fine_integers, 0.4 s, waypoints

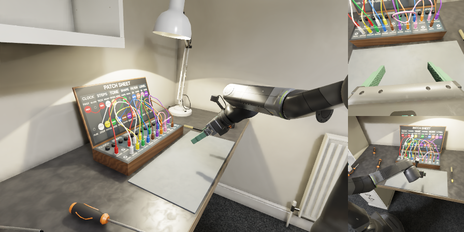R 584 -56 857, 62 32 -72, 46 -89 0, 110. Camera 66 427 1183, 78 -52 -33, -54 -84 5
58418,-5615,85672,-26773,-6583,-10845,11000

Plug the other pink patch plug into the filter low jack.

done
